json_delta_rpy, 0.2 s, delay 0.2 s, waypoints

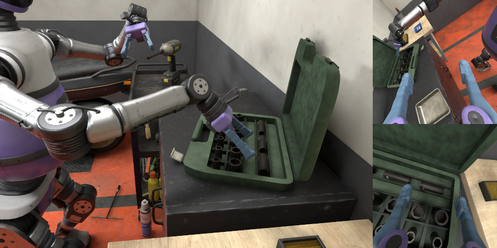R 751 -372 92, 70 -20 -68, -28 -96 0, 95. L 444 95 242, 1 -84 -55, -95 16 -26, 100. Camera 499 -980 485, 12 88 -47, 99 -12 2

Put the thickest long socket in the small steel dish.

{"right": {"position": {"x": 0.0, "y": 3.4, "z": -3.7}, "rotation": {"roll": 0.1, "pitch": 0.5, "yaw": 0.2}}, "left": {"position": {"x": -0.2, "y": 0.0, "z": 0.1}}}
